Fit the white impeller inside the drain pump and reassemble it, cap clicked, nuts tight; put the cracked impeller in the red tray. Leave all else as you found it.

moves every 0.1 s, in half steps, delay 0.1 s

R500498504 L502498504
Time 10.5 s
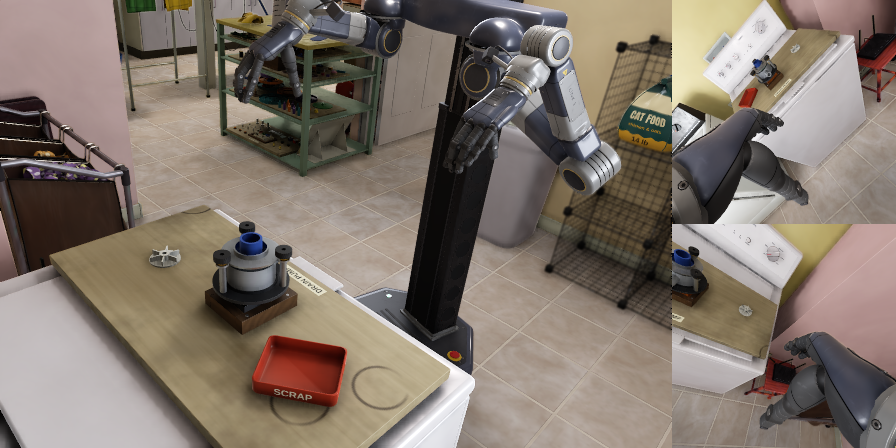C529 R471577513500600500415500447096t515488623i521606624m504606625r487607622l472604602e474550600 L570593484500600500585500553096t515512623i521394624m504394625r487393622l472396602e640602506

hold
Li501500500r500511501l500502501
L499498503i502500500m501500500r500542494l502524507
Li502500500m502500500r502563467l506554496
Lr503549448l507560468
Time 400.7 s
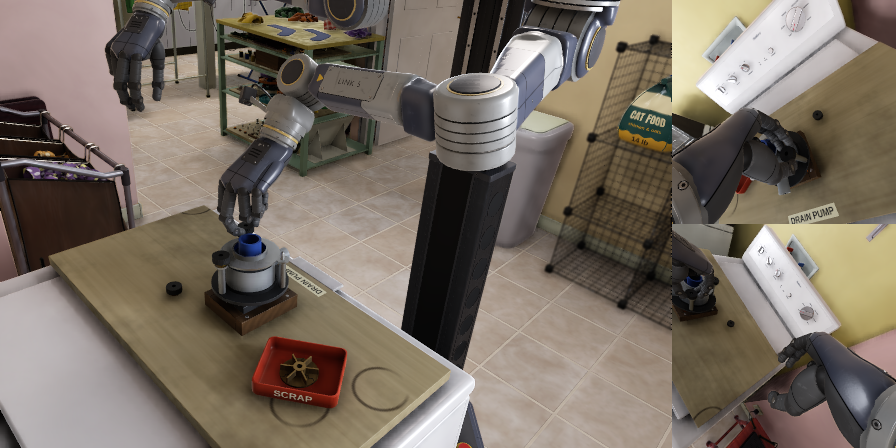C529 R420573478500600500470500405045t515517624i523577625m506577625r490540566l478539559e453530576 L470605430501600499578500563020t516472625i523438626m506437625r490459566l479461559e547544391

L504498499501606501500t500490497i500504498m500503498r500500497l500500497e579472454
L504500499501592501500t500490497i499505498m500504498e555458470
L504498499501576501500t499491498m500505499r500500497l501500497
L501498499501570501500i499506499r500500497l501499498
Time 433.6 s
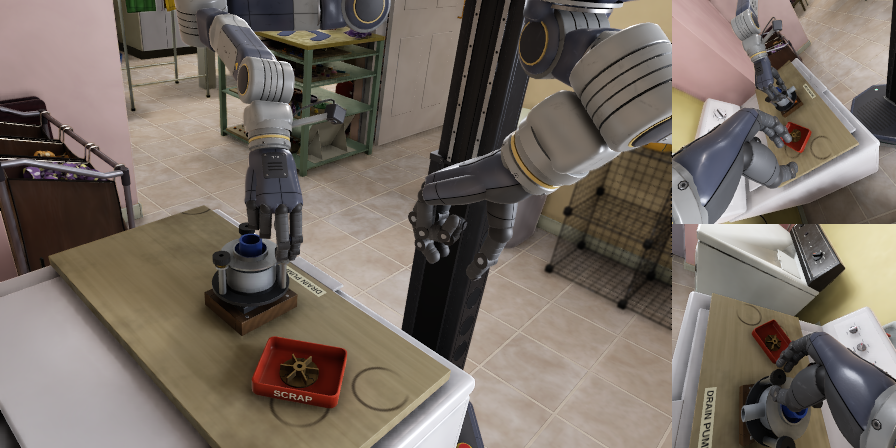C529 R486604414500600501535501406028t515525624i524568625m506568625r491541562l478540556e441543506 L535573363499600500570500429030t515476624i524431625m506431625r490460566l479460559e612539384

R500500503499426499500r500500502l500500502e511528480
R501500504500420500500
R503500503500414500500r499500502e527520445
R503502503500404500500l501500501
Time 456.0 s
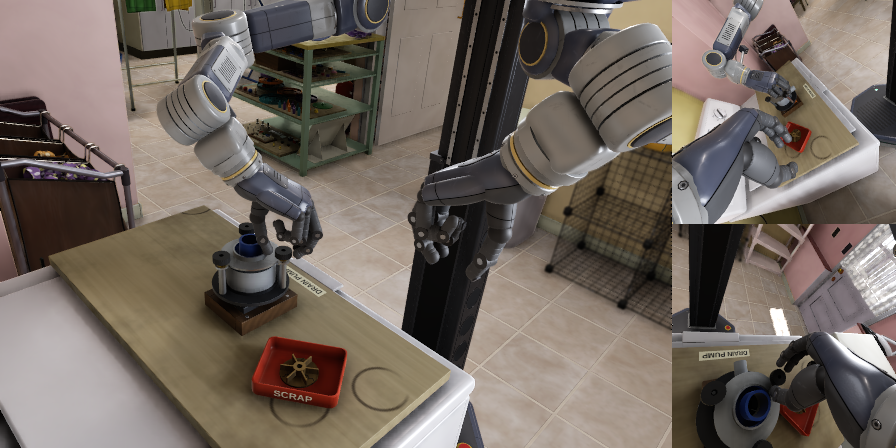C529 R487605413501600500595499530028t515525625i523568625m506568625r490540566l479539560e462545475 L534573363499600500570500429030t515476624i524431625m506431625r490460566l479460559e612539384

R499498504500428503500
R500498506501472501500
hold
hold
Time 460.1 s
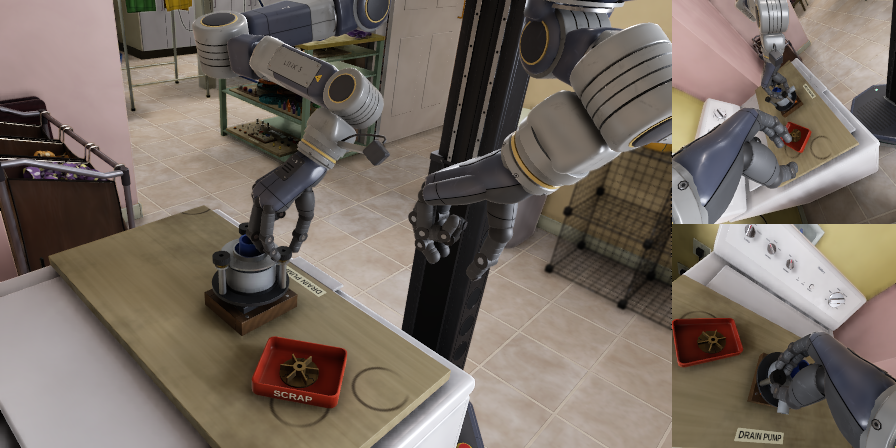C529 R486605414500600500423500436020t516528625i524564625m506563625r490543557l478542552e451547487 L535573363499600500570500429030t515476624i524431625m506431625r490460566l479460559e612539384

R499496504499396499500t500497500i500504500m500504500
R500496506500396500500e458474577
R503496506500408500500r500499502l500500501e471460555
R503496503499424499500i500501500m500501500r500498503l501498503
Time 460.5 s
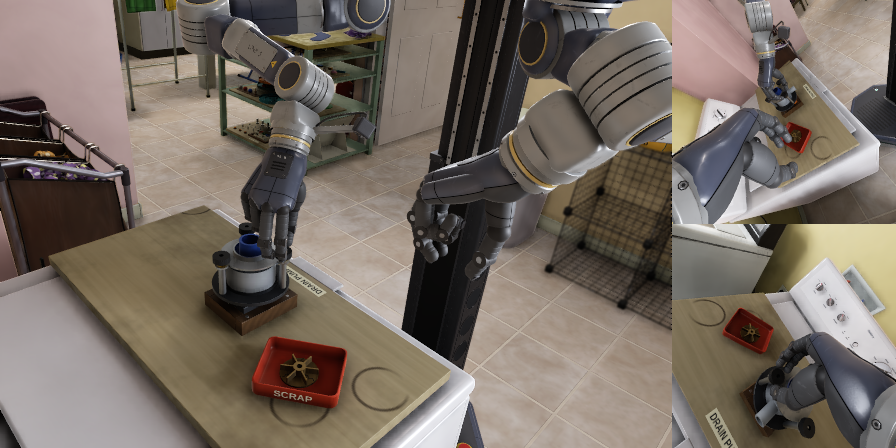C529 R486604414499600501488501401027t516525625i524567625m506567625r490543557l478542552e442540502 L534573363499600500570500429030t515476624i524431625m506431625r490460566l479460559e612539384

R501496501500430497500m500501501r500499503l500499503
R501498501501434499500r500497504l501498505e494492514
R499498501499436499500m500501500r500498504
R499498501499436499500l501499504
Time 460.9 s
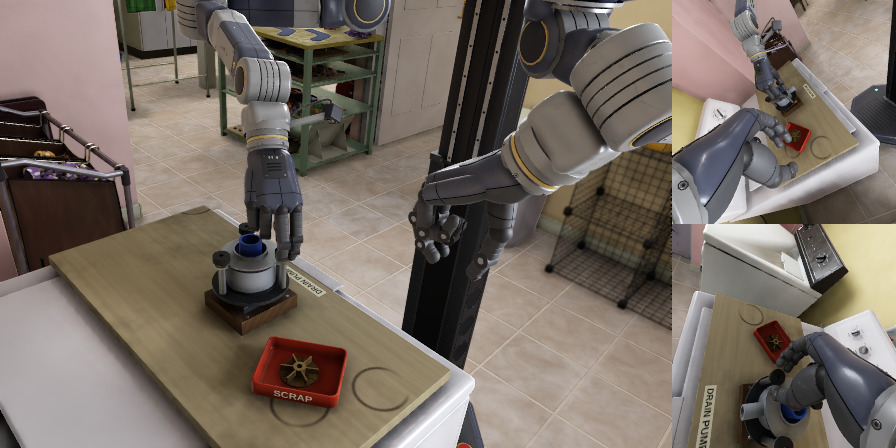C529 R486604414500600501537501407028t516525625i524568625m506568625r490539563l479539557e441539506 L535573363499600500570500429030t515476624i524431625m506431625r490460566l479460559e612539384

R500498503500432500500r500500502e508532486
R503498506500424500500r500500502
R503498503499420499500e521530459
R503502503499412499500r500501501
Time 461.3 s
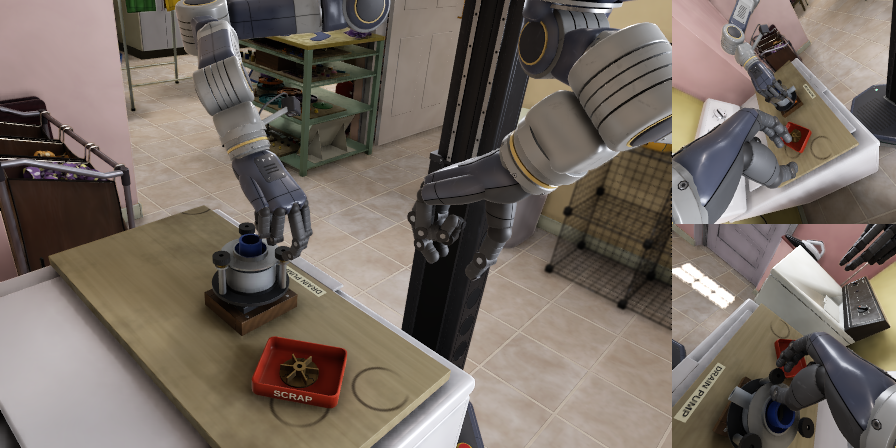C529 R486604414500600501581500441028t516525625i524568625m506568625r490539565l479539559e444546501 L534573363499600500570500429030t515476624i524431625m506431625r490460566l479460559e612539384

R501502501499400501500r500501501e545508415
R503502503499392501500
R500502503500390500500e576484392
R500502503500390500500
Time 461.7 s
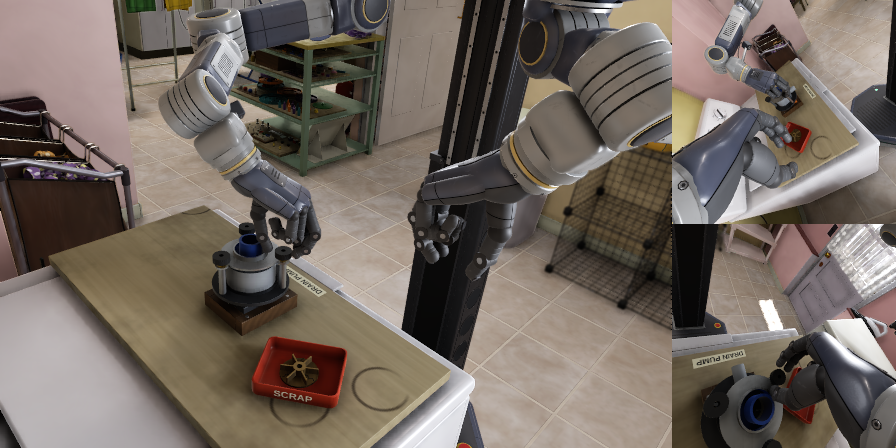C529 R486605414501600500599499516028t516525625i524568625m506568625r490540566l479539560e456546481 L534573363499600500570500429030t515476624i524431625m506431625r490460566l479460559e612539384

R500502503499390501500
R500500506500420503500
R500498506500464503500
hold
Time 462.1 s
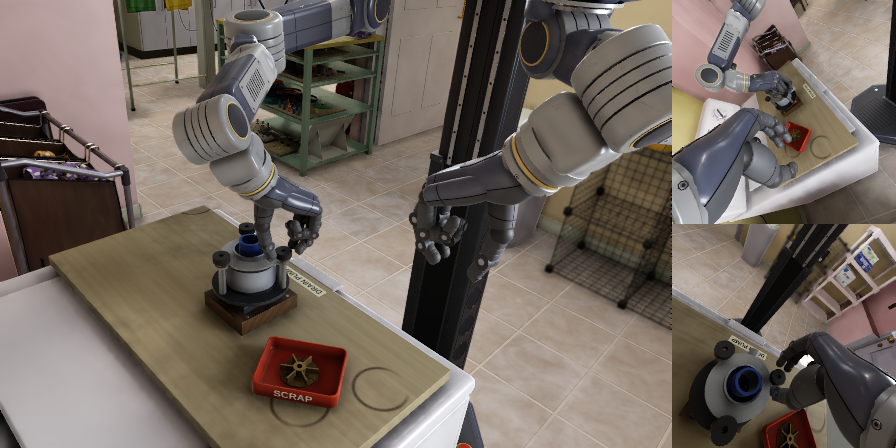C529 R487605413501600500574499567028t516525625i524568625m506568625r490540566l479539560e470544467 L535573363499600500570500429030t515476624i524431625m506431625r490460566l479460559e612539384

hold
hold
hold
hold
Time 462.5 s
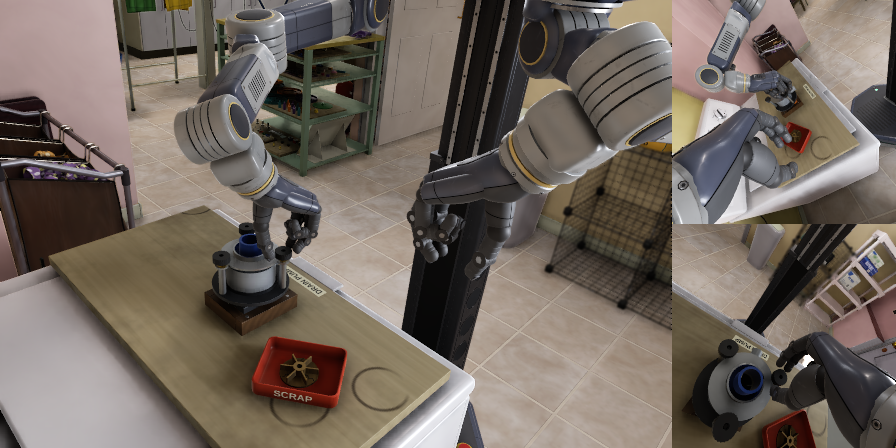C529 R486605414500600500574500567028t516525625i524568625m506568625r490540566l479539560e471544467 L534573363499600500570500429030t515476624i524431625m506431625r490460566l479460559e612539384

hold
R501500504
hold
hold
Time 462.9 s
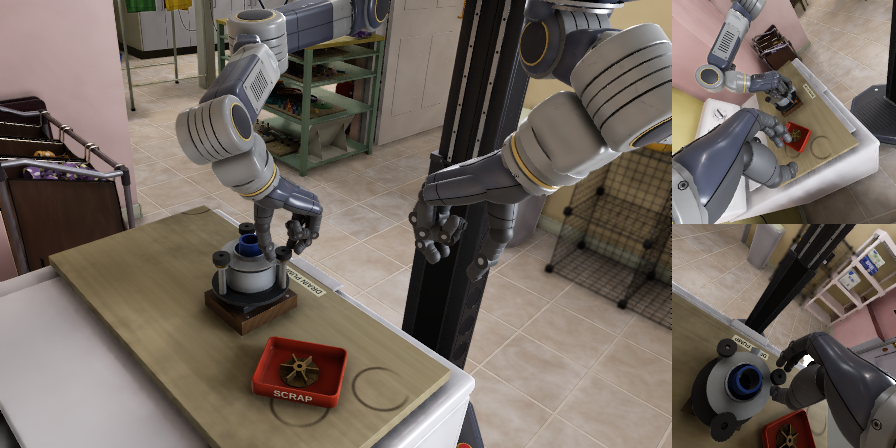C529 R486605413500600500574500567028t516525625i524568625m506568625r490540566l479539560e471544467 L535573363499600500570500429030t515476624i524431625m506431625r490460566l479460559e612539384

hold
R501498507500502500500t499507499i500495500m500496500
R503498506500512500500
R501500504500548500500i500495500m500496500e459504530
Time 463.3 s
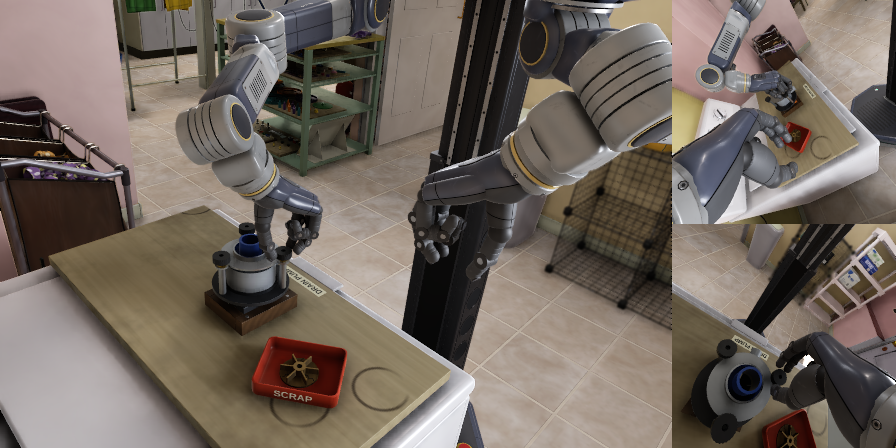C529 R486605413500600500577500564021t515529624i524564625m506565625r490540566l479539560e469544468 L535573363499600500570500429030t515476624i524431625m506431625r490460566l479460559e612539384

R500500506500586500500t500499500i500496500m500496500
R499498507500604500500t501502500i500499500m499500500e413520591
R500498506499608499500t502507498i499498499m500499499r500500499l500500499
R500498503499608499500t502512497i499496498m500497498r500500497l500500497e434514601
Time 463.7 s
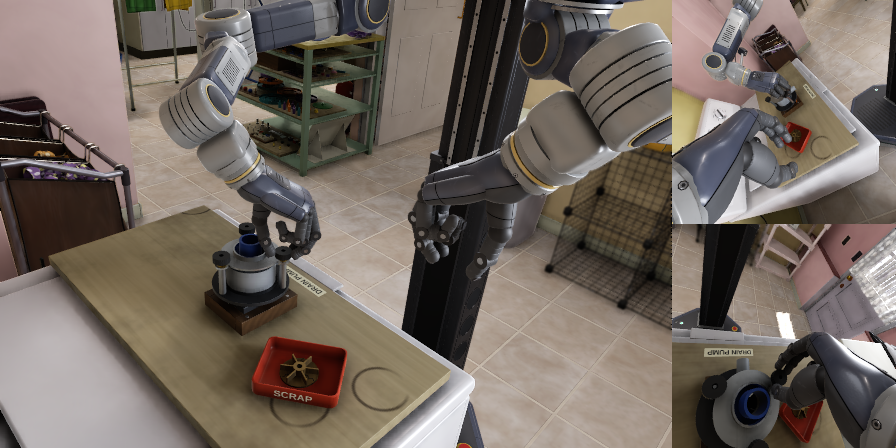C529 R486605414499600501600501497019t514529624i524563626m506564625r490540566l479539559e452547486 L534573363499600500570500429030t515476624i524431625m506431625r490460566l479460559e612539384

R500498503499606499500t502510497l501500497
R503498503499596499500i499495499m500496499r500500497e459488578
R503498503499588501500t502509498r500500497l501501497e469456554
R500498503499580501500r500500497
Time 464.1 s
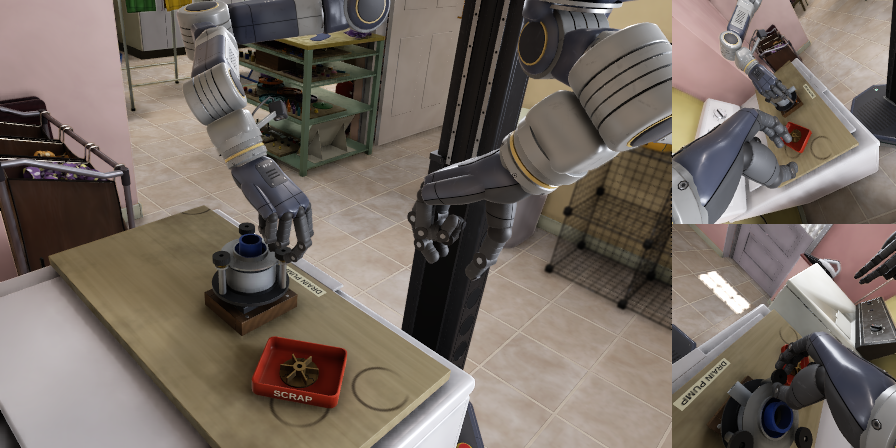C529 R486605414500600501572501430018t514530624i524563625m506564625r490540562l479539556e442543503 L534573363499600500570500429030t515476624i524431625m506431625r490460566l479460559e612539384

R500498503499568499500r500500497l500500498e489438514
R501498501499562499500t502508498r500500497l500500498e496440499
R503498503500560500500t502506499i499496499m500497499e500472494
R501498504501562499500r499501499l500501499e500516497 Le497500500
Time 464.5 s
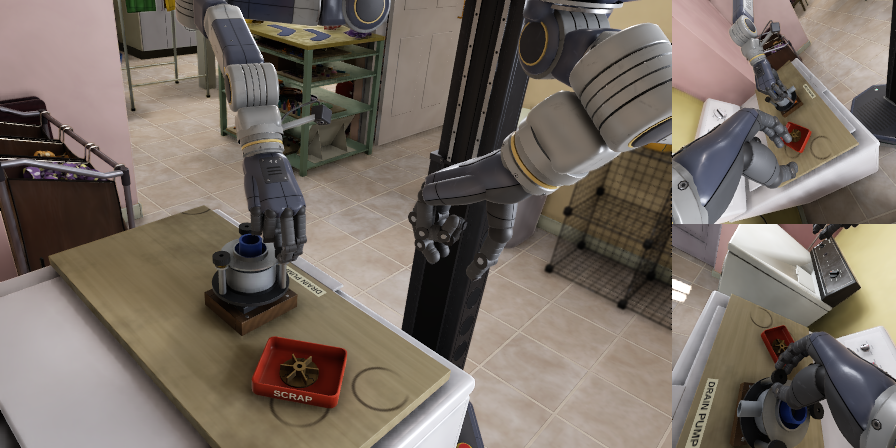C529 R487605414500600500530500405019t513530624i524563625m506564625r491540558l479540553e441532504 L535573363499600500570500429030t515476624i524431625m506431625r490460566l479460559e612539384

R500500503500566500500t505507498e504556496
R499500501499568501500i500497499m500495498r500502499l500501499e510582493
R497498503497552500500e513566490
R496498501500524500500t505508498m499494497l500501499
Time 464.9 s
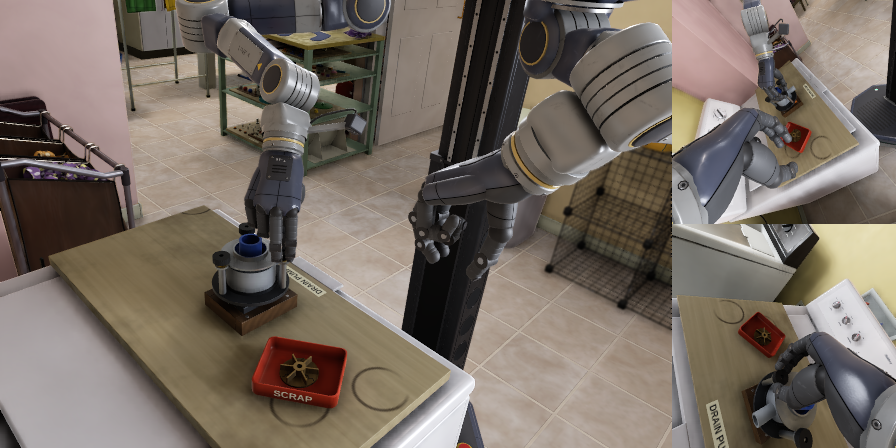C529 R487605414501600500486500401018t515531624i524561625m507565625r490542557l479541552e443546503 L535573363499600500570500429030t515476624i524431625m506431625r490460566l479460559e612539384

R496498501500506500500t503508498m499493497r499501499
Rt503509498i499498499
hold
R497498503499520501500r500501499
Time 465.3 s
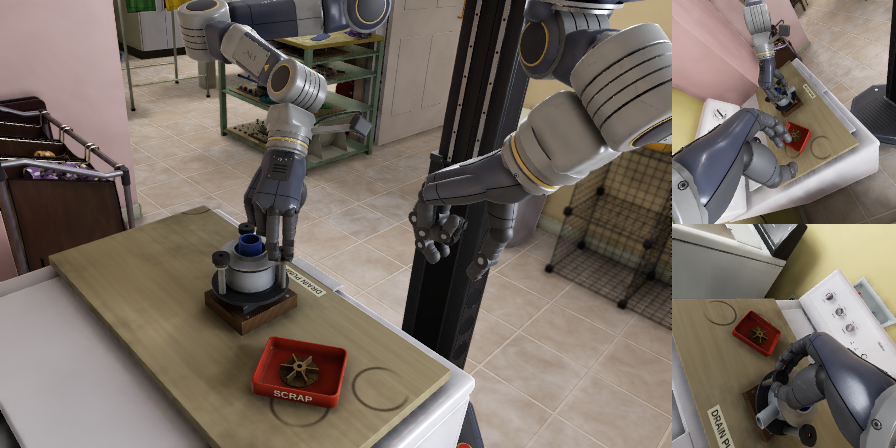C529 R487605414501600500483500401017t515531624i524561625m506565625r490543557l478542551e443547503 L535573363499600500570500429030t515476624i524431625m506431625r490460566l479460559e612539384

R497498503501552501500
R497498503501572501500
R496498501500576500500e535512439
R497498503500576500500
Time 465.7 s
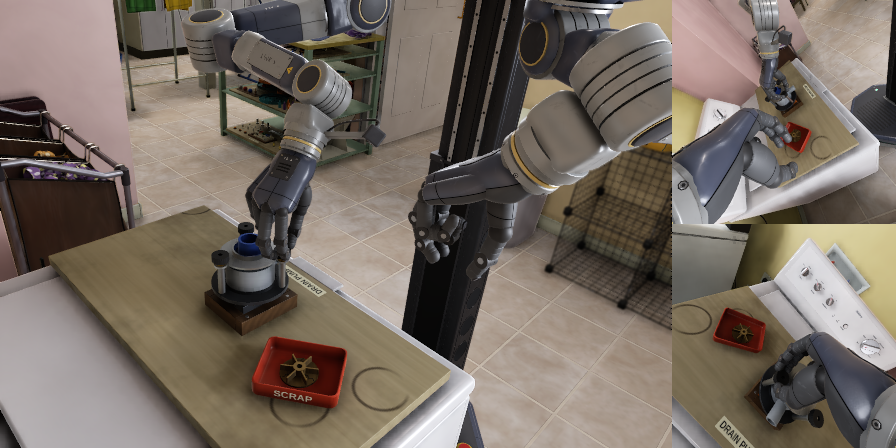C529 R487605414501600500441500420017t512531624i524561625m506565625r490543556l478542551e448550493 L535573363499600500570500429030t515476624i524431625m506431625r490460566l479460559e612539384

R499498504499578501500t507509498m499493498
R499500507500558503500e535510453
R499500507501526501500
Rt502507498i500501501m500491497
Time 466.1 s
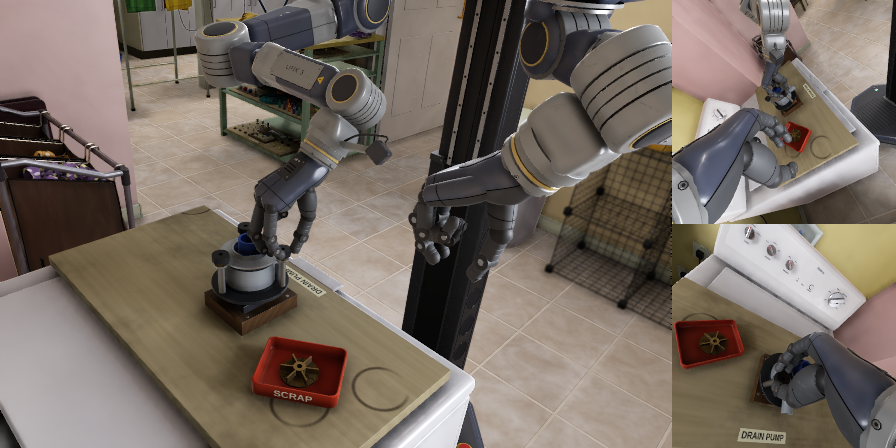C529 R487605413500600499414499449015t517532624i523559624m506566625r490543556l478542551e455552484 L535573363499600500570500429030t515476624i524431625m506431625r490460566l479460559e612539384

Rt501507498
R500498506500500500500
hold
Ri500499499m499491496
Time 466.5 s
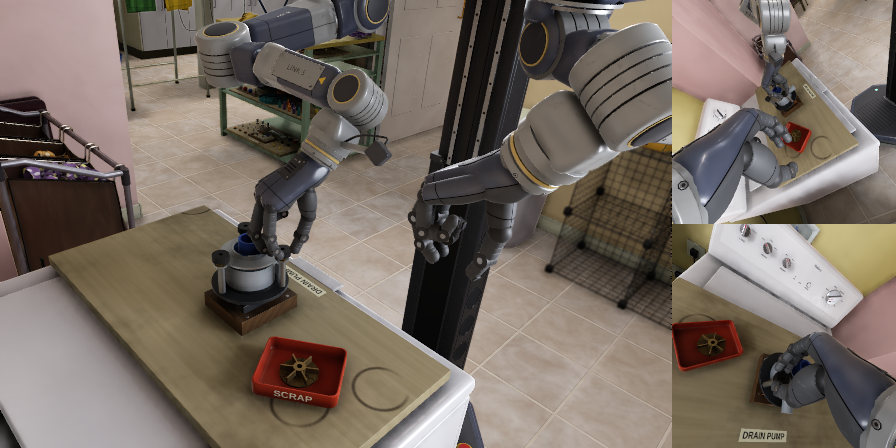C529 R487605413500600499413499450016t517532624i523560625m507565625r490543556l478542551e455552483 L534573363499600500570500429030t515476624i524431625m506431625r490460566l479460559e612539384

hold
hold
R499500507500496500500t500504499m499495498
R497500508501490499500t500501500m500499500
R497500508501468499500t500499500i500502500m500502500
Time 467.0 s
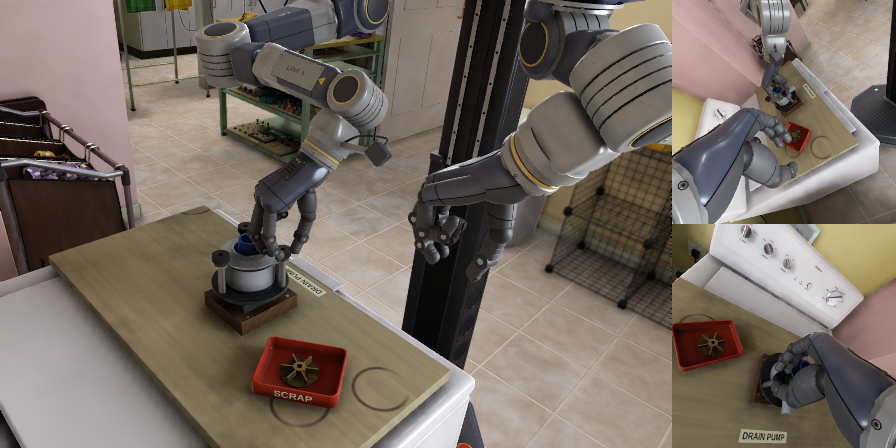C529 R487605413500600499415500447017t517531624i524559624m507566625r490543556l478542551e455552484 L535573363499600500570500429030t515476624i524431625m506431625r490460566l479460559e612539384

R499498507500446500500t500498500i500503501m500503500
R499500507500434500500t499497500i500504501m500504500e462484552
R497502506500436500500i500503500m500502500
R499502504500460500500
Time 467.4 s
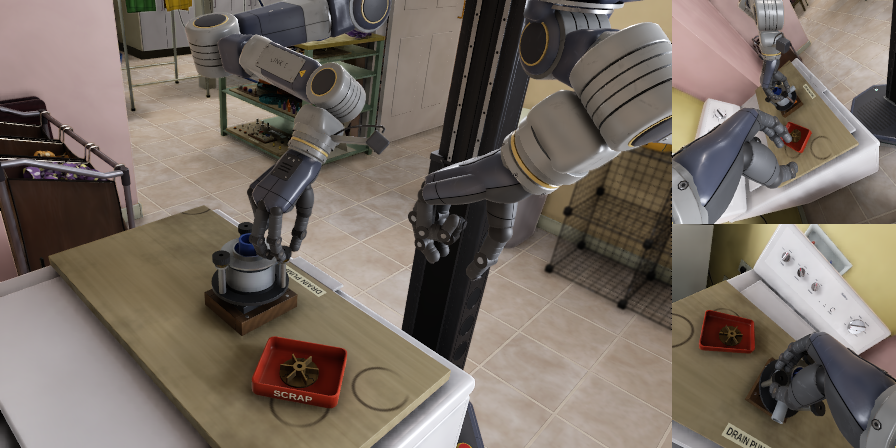C529 R487605414500600500445500417024t517528624i524564625m507569625r490543556l478542551e447550495 L534573363499600500570500429030t515476624i524431625m506431625r490460566l479460559e612539384

Rm500499500
R503498503500496500500t499500499
hold
hold
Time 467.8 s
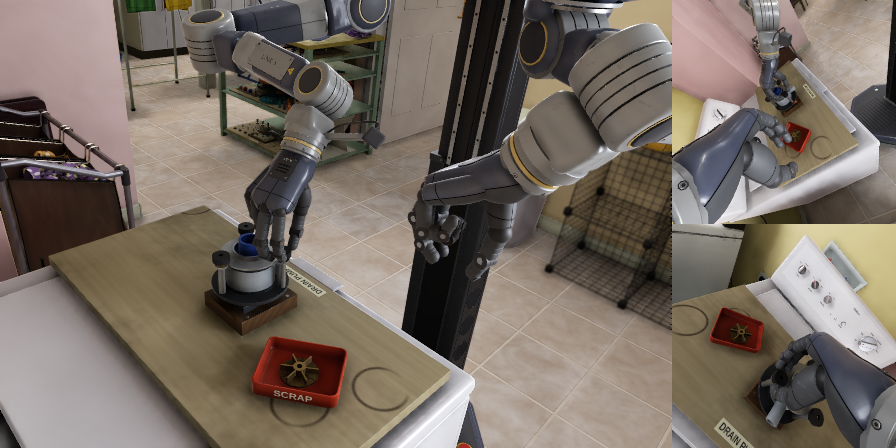C529 R487605414500600500450500413024t516527624i524564624m507568625r490543556l478542551e447550496 L535573363499600500570500429030t515476624i524431625m506431625r490460566l479460559e612539384

hold
hold
Ri500502500r500499501l500500501
R500500503t499499501i500503501r500498503
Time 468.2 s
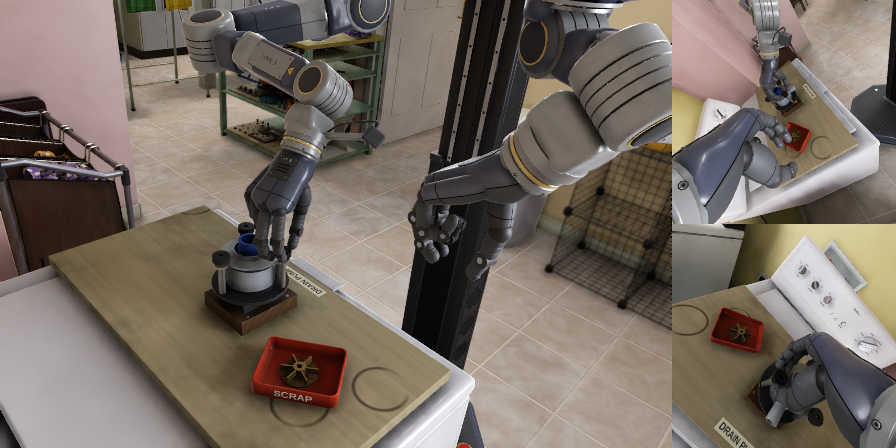C529 R487605414500600500450500413024t516527623i524565624m507568625r490543556l478542551e447550496 L534573363499600500570500429030t515476624i524431625m506431625r490460566l479460559e612539384

Rr500497504l501498505
Rt499499501r500499506l500499503
R499498504i500501500r500499505l501498504
Rr500500504l501498503
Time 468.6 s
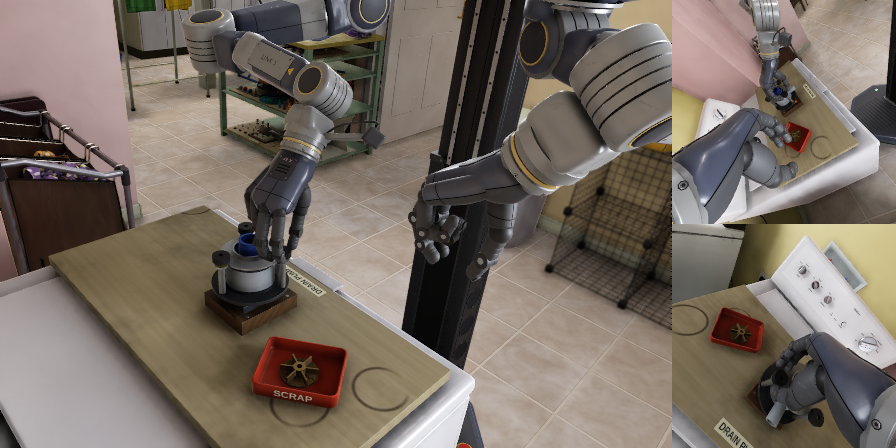C529 R487605414500600500450500413027t515526625i524568625m507568625r490540563l478540556e446550496 L535573363499600500570500429030t515476624i524431625m506431625r490460566l479460559e612539384

Rt500506500i500492500m500492500r500500503l501499504
R500498503500502500500i500489500m500489500
R500498503500504500500t500506500i500494500m500495500
R501500504500506500500t500509498i499496499m499496498
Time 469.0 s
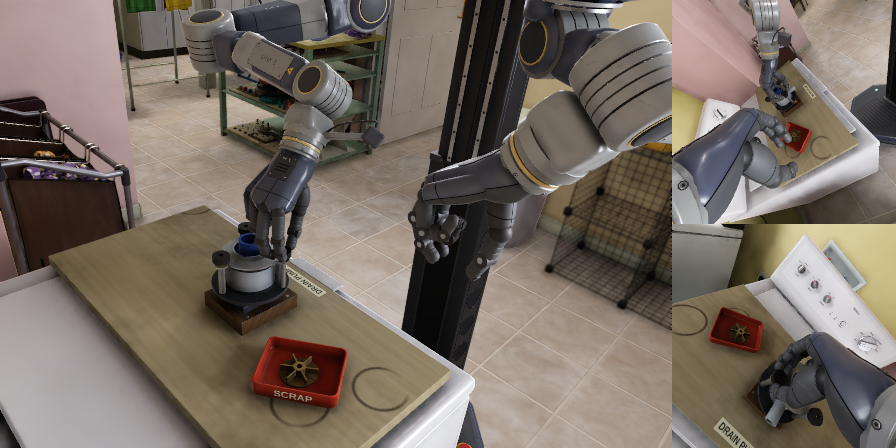C529 R486605414500600500449500414019t515528625i524561626m507563626r490540566l479539560e447550496 L535573363499600500570500429030t515476624i524431625m506431625r490460566l479460559e612539384

R501500504500506500500t502526490i498490495m499489494r500500498l500501498
R499500504500504500500t505539481i497481492m499481490r500500497l501500497
R499500504500518500500t506542477i496479490m499478488r500500497l501500497
R499498504500542500500t504538481i496482493m498480490r500500497l501500497e520504466
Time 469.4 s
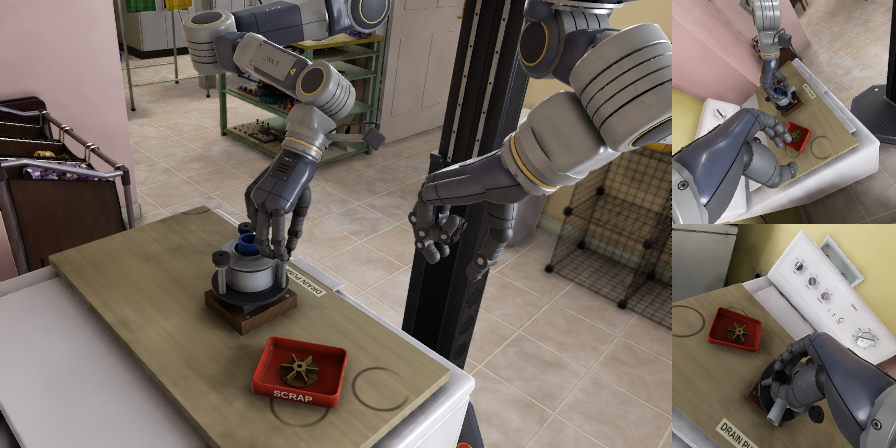C529 R487605414500600500443500418014t516532624i524560625m505563625r490540563l479539557e448551494 L535573363499600500570500429030t515476624i524431625m506431625r490460566l479460559e612539384

R497498503500556500500t503531487i497485494m501483492r500500497
R494498503500562500500t505533484i497482492m504482491r500500497l500500498
R497498506500548500500t507538481i496481492m500479489r500500497l500500498
R497498506499522501500t510540479i495481492m498477488l500501498
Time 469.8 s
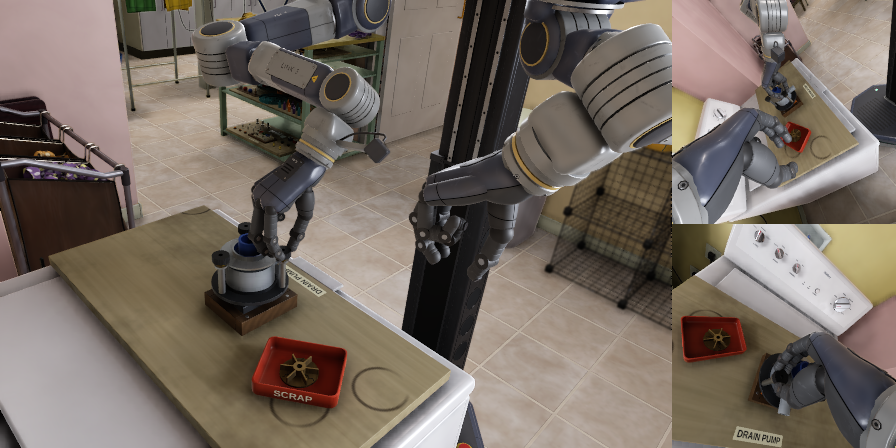C529 R487605414500600500415500447014t510532623i525559624m506564625r490540560l479539554e454553485 L535573363499600500570500429030t515476624i524431625m506431625r490460566l479460559e612539384

Rr500501497l500501498
Rt514540479m503477488
Rl500501499
R497502506503502500500
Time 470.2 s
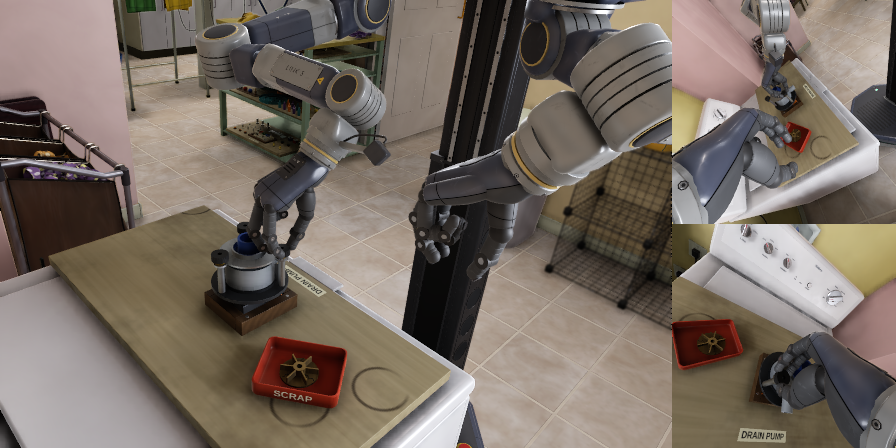C529 R487605414500600499414499449013t508532623i524558624m504563625r490541557l479540552e455554485 L535573363499600500570500429030t515476624i524431625m506431625r490460566l479460559e612539384

Rt515540479r500501499l500501499
hold
R496500507500500500500
Rt516540479r499501499
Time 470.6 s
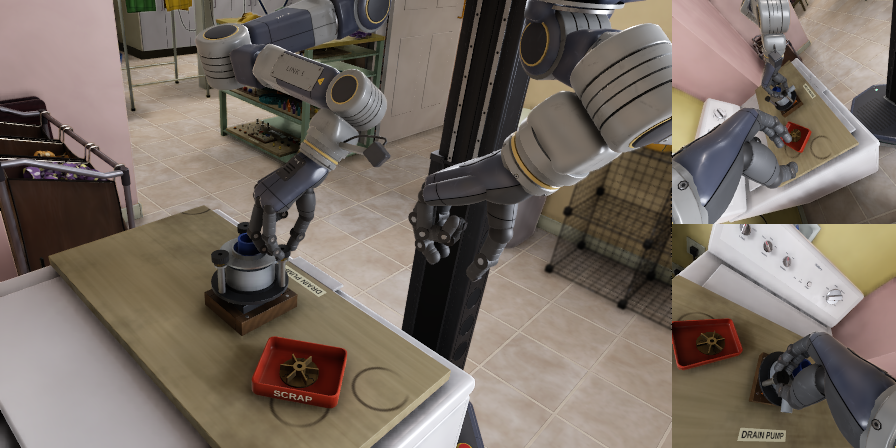C529 R487605414500600500414500450014t509532623i524558625m505563625r490542556l478541551e455554484 L535573363499600500570500429030t515476624i524431625m506431625r490460566l479460559e612539384

hold
hold
R500498503500500500500t515539479i496480491m500478488r500501500
hold
hold
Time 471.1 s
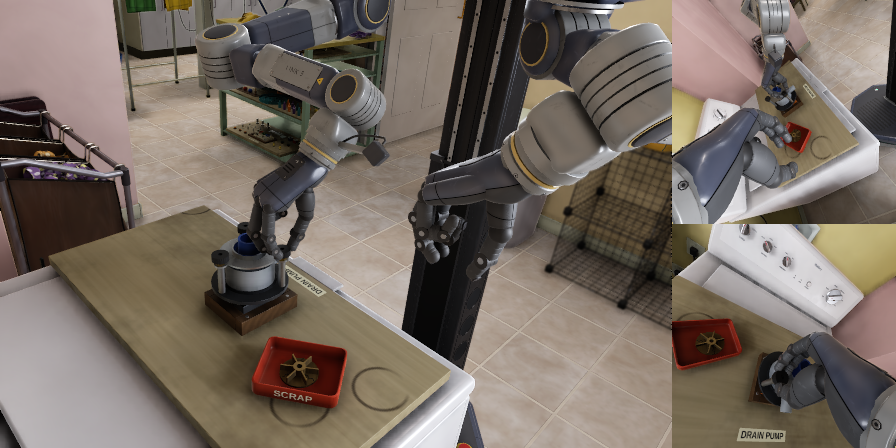C529 R487605414500600500414500450014t510532624i523559625m505563625r490543556l478542551e455554484 L535573363499600500570500429030t515476624i524431625m506431625r490460566l479460559e612539384

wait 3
Rt516540479
hold
hold
Rt509522492i499489496m501488495
Rt499500500i500499500m500499500
R500498503t500499500i499501500m500501500
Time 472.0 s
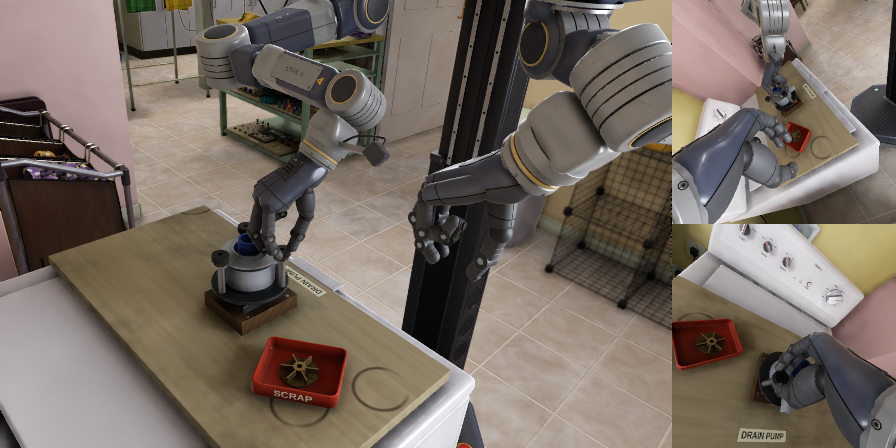C529 R487605414500600500414500450015t511531624i524560625m505563625r490543556l478542551e455554484 L535573363499600500570500429030t515476624i524431625m506431625r490460566l479460559e612539384

Rt501498500i499503500m499503500
Rt501498500i499504500m499504500
Rt502493500i500508500m500507500r500499502l500499501
Rt504485500i500517500m501514500r500497503l501497503
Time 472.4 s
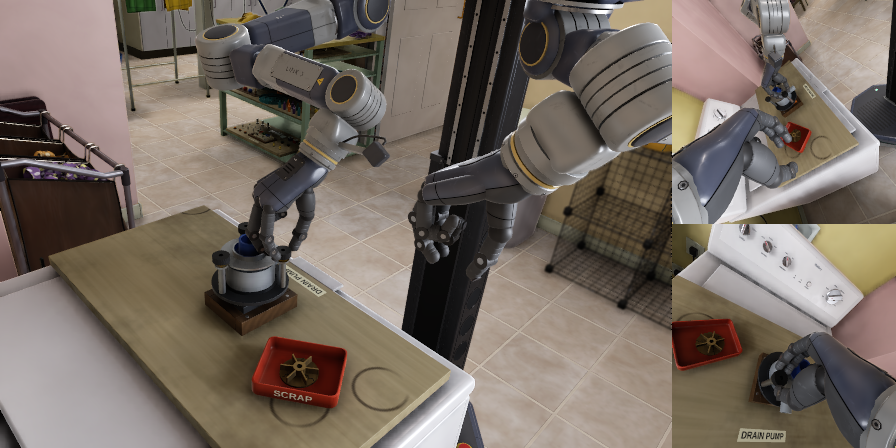C529 R486605414500600500413500450023t510527624i523564625m504567626r490543556l478541551e455554484 L535573363499600500570500429030t515476624i524431625m506431625r490460566l479460559e612539384

Rt504487500m501511500r500499505l501498505
Rt503493500i501508500m501508500r500499503
Rm501505500r500500502l500500502
R499500504r500500502l500500502
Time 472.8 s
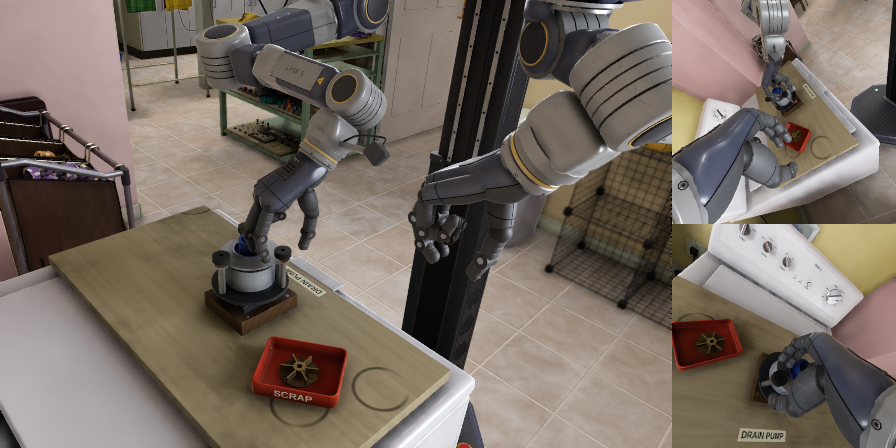C529 R487605414500600500414500450050t514514624i524579625m506579625r490541561l479539556e455553484 L535573363499600500570500429030t515476624i524431625m506431625r490460566l479460559e612539384

Rm501501500r500500502
Rm500499500r500500502l501500502
Rr500500502
R501490504r500500502l500500502
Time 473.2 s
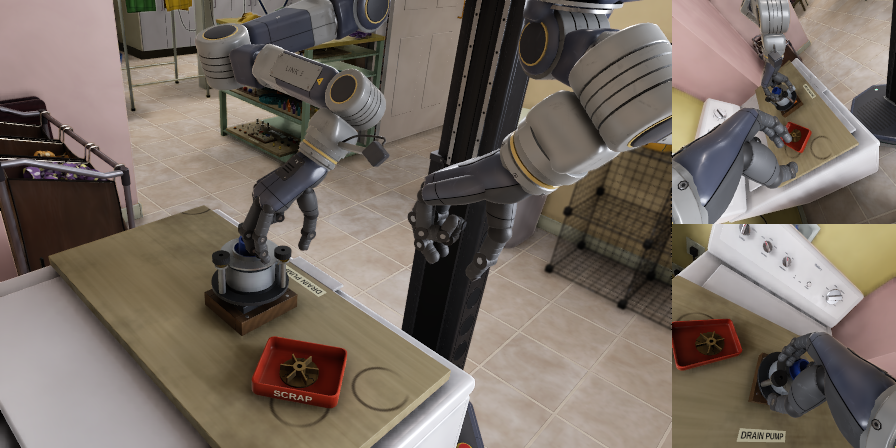C529 R486605414500600500414500450051t515514624i524579625m507580625r490541564l479539558e455554484 L535573363499600500570500429030t515476624i524431625m506431625r490460566l479460559e612539384

R500476506r500500502
R492464514500498500500l500500501
R480458531500494500500r500499501
R466456551500492500500e461478548
